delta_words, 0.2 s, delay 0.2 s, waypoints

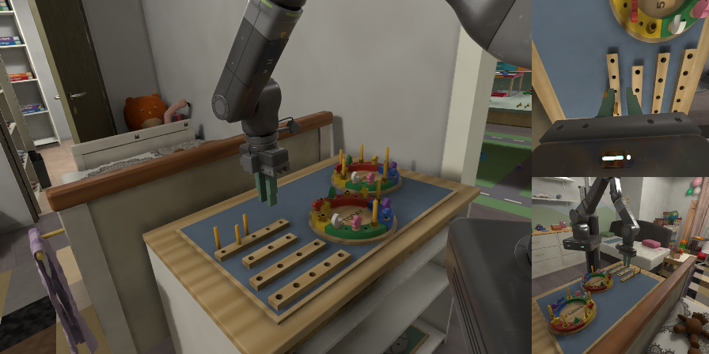R -24 326 650, 1 100 0, 65 0 -76, 20. Base. Camera 439, -3 39 92, 100 9 0

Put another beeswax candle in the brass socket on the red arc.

R left 54 down 12 away 8 tipleft 1 B500500500
